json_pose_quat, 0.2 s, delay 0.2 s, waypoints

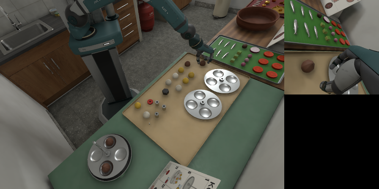R 322 642 69, 6 -1 -100, 32 95 1, 24, tips 16 20 124, 15 74 125, 6 43 74. Camera 931 201 705, -61 3 -79, 23 96 -14
{"arm": {"position": [0.322, 0.642, 0.069], "rotation": [0.032, 0.160, 0.987, -0.002], "gripper": 0.024, "thumb": [0.016, 0.020, 0.124], "index": [0.015, 0.074, 0.125], "middle": [0.006, 0.043, 0.074]}}

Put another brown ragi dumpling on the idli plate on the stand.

{"arm": {"position": [0.291, 0.661, 0.067], "rotation": [0.039, 0.122, 0.992, -0.004], "gripper": 0.023}}
